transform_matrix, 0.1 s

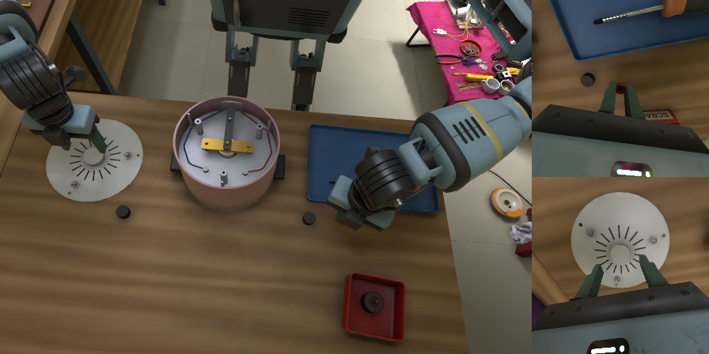R 393 -392 65, 0 0 -100, -1 100 0, 64. L 503 165 58, 1 0 -100, 41 91 1, 16. Base. Camera 718 -31 730, -40 4 -92, -7 100 7
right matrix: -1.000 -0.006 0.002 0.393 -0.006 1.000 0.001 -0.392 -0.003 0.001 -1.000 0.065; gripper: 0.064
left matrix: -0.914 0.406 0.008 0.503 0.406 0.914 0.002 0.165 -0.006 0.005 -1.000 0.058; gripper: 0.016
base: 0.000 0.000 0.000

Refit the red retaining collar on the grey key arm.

right matrix: -1.000 -0.006 0.002 0.393 -0.006 1.000 0.001 -0.392 -0.002 0.001 -1.000 0.065
left matrix: -0.914 0.405 0.004 0.501 0.405 0.914 0.003 0.163 -0.002 0.004 -1.000 0.108; gripper: 0.000
